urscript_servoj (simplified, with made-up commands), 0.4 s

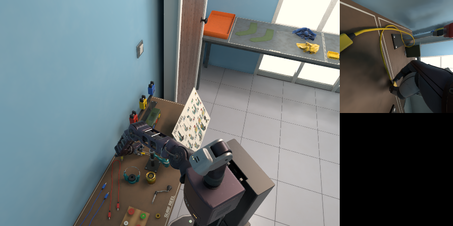R joints 50 72 -123 60 95 -65 110, 115 -562 15, -43 36 -83, -61 -79 -3, 2, tips 13 29 103, 14 50 105, 5 37 57, -8 34 51, -17 33 47. Torso joints 782. Base. Camera 389 273 1373, -33 -58 -74, -88 48 2
servoj([0.8646, 1.2497, -2.1524, 1.0432, 1.6546, -1.1303, 1.9139])
rq_move(250)
set_thumb([0.013, 0.029, 0.103])
set_index([0.014, 0.050, 0.105])
set_middle([0.005, 0.037, 0.057])
set_ring([-0.008, 0.034, 0.051])
set_little([-0.017, 0.033, 0.047])
set_torso([0.782])
set_base([0.000, 0.000, 0.0000])

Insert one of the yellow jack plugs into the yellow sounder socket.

servoj([0.9395, 1.3564, -2.1716, 1.2904, 1.3842, -1.0763, 1.8950])
rq_move(255)
set_thumb([0.014, 0.038, 0.101])
set_index([0.015, 0.042, 0.102])
set_middle([0.005, 0.037, 0.054])
set_ring([-0.008, 0.034, 0.048])
set_little([-0.017, 0.033, 0.044])
set_base([0.000, 0.000, 0.0004])
